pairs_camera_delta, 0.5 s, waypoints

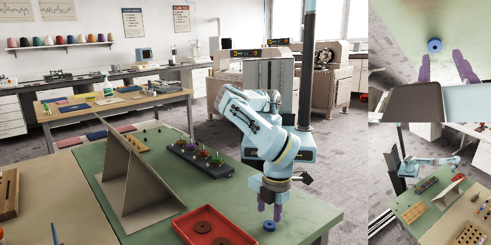R 234 240 655, 8 95 30, -52 -22 82, 41. Base. Camera 481, -8 -95 -29

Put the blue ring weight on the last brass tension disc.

position x=+1 y=+9 z=-3 rotation rx=-0.6 ry=+0.1 rz=-0.1 | base forward=+0 left=+0 turn_left=+0.0
